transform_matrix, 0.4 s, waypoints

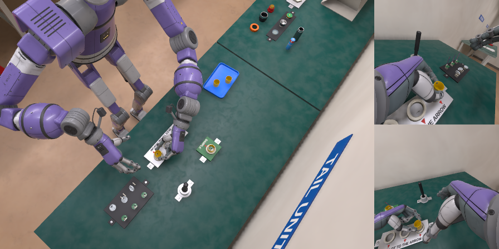R 434 -276 173, 32 52 -79, 85 -52 0, 96, tips 15 -12 123, 21 106 124, 4 106 125, -13 107 122. L 482 -194 54, -39 -67 -64, -87 50 0, 12, tips 15 -28 124, 15 -66 125, 7 -44 63, -10 -42 56. Base. Camera 722 -396 1128, -20 32 -93, 78 63 5
right matrix: 0.410 0.853 0.322 0.434 0.674 -0.522 0.523 -0.276 0.614 0.002 -0.789 0.173; gripper: 0.096; thumb: 0.015 -0.012 0.123; index: 0.021 0.106 0.124; middle: 0.004 0.106 0.125; ring: -0.013 0.107 0.122
left matrix: -0.316 -0.867 -0.385 0.482 -0.556 0.498 -0.665 -0.194 0.769 0.004 -0.640 0.054; gripper: 0.012; thumb: 0.015 -0.028 0.124; index: 0.015 -0.066 0.125; middle: 0.007 -0.044 0.063; ring: -0.010 -0.042 0.056
base: 0.000 0.000 0.000

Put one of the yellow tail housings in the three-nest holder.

left matrix: -0.315 -0.867 -0.385 0.482 -0.556 0.498 -0.665 -0.193 0.769 0.004 -0.639 0.043; gripper: 0.000; thumb: 0.016 -0.038 0.122; index: 0.016 -0.056 0.123
